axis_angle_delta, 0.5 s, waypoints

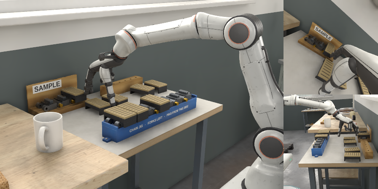R 743 121 71, 6 0 -100, 100 -7 6, 136, tips 22 -12 176, 34 145 178, 9 145 178, -14 57 94, -30 56 85. Base. Camera -295 1049 538, 63 -71 -32, -75 -66 2

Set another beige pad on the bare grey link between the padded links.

position: 0.0 -0.1 -2.7; rotation: -0.61 -0.79 0.00 0.6; gripper: 13.6; thumb: 0.0 0.1 0.0; index: 0.0 -0.1 0.0; middle: 0.0 -0.1 0.0; ring: 0.0 0.0 0.0; little: 0.1 0.0 0.0
base: 0.0 0.0 0.0
